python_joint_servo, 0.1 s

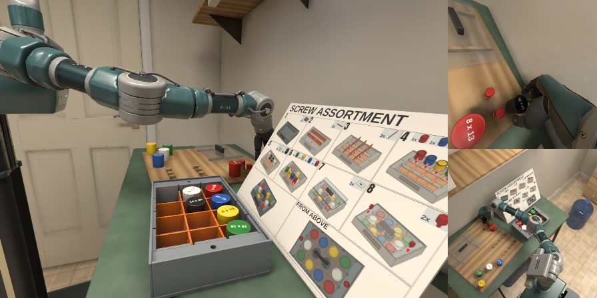R joints 70 39 -65 49 87 -56 -29, 725 -279 938, -2 -1 -100, 86 51 -2, 34, tips 15 13 124, 15 81 126, 6 43 74, -10 40 66, -21 39 59. Torso joints 741. Base. Camera 284 -881 1162, 42 88 -25, 91 -42 3
arm.servo_j([1.214, 0.672, -1.126, 0.857, 1.511, -0.979, -0.506])
arm.gripper.move(0.034)
arm.move_thumb(0.015, 0.013, 0.124)
arm.move_index(0.015, 0.081, 0.126)
arm.move_middle(0.006, 0.043, 0.074)
arm.move_ring(-0.010, 0.040, 0.066)
arm.move_little(-0.021, 0.039, 0.059)
torso.move(0.741)
base.move(0.000, 0.000, 0.000)

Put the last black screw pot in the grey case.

arm.servo_j([1.212, 0.676, -1.127, 0.866, 1.508, -0.978, -0.500])
arm.move_middle(0.006, 0.044, 0.074)
